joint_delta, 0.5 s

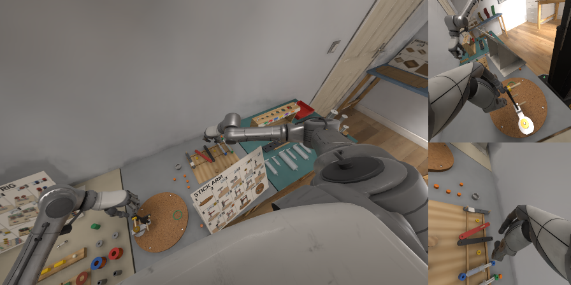R joints 34 55 -63 103 42 -39 3, 616 -242 167, 16 -15 -98, 57 82 -3, 9, tips 17 32 122, 18 69 123, 7 47 80, -11 43 72. L joints 3 41 -16 127 77 -91 -38, 381 228 215, -21 -1 -98, -8 100 0, 11, tips 16 -37 134, 24 -64 135, 7 -64 135, -11 -65 131. Torso joints 939. Base. Head -24 52. Camera 123 -31 850, 56 -25 -79, -41 -91 0

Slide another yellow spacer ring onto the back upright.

R534413450235766634346500t500501499i500500500m500499500r500501500 L500500500500500500500499t500500500m500500500r500500500 B500500500
